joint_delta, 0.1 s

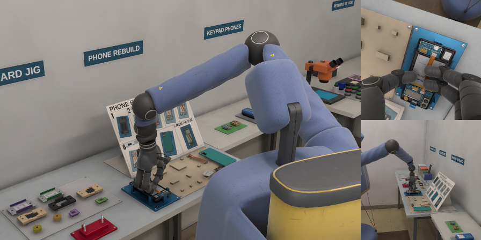R joints 118 4 -115 103 -70 17 58, 698 100 31, 9 -12 -99, -60 79 -15, 12, tips 0 -19 159, 15 15 157, -15 15 157. Torso joints 464. Base. Camera -699 555 935, 85 -34 -40, -37 -93 1

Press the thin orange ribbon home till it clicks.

R494496490499507493502504t500501500i500504504m500503503 B500500500
